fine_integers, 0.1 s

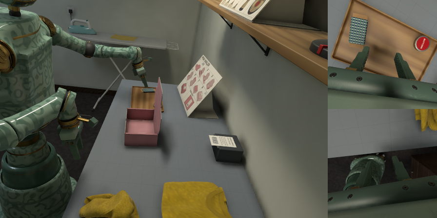R 324 -288 112, 14 0 -99, 0 -100 0, 44. L 588 387 103, 37 7 -93, 19 -98 0, 59. Base. Camera 510 -960 695, 14 86 -49, 99 -10 11
32440,-28780,11204,31331,13,2268,4424,58842,38677,10318,-30365,-2836,-5918,5875,0,0,0

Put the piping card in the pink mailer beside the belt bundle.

32447,-28785,11187,31321,12,2266,4424,59241,43838,9657,-30304,-3096,-5911,5875,-7,15,-1
